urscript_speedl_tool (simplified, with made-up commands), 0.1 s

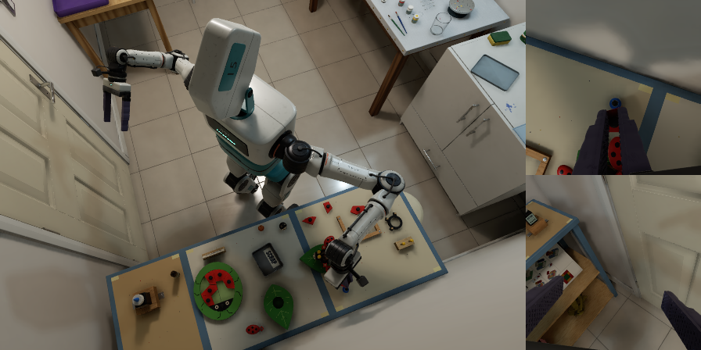R -623 1106 688, -20 66 -73, -76 36 54, 128. L 257 1191 89, 26 94 -23, -67 1 -75, 13. Base. Camera 1339, -3 92 38, 100 3 0

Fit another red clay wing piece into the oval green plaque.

right: speedl(in_tool([0.000, 0.000, 0.000, 0.00, 0.00, 0.00]), a=5)
right: rq_move(0)
left: speedl(in_tool([-0.174, 0.151, -0.064, 0.25, -0.02, -0.61]), a=5)
left: rq_move(255)
set_base([0.000, 0.000, 0.00])
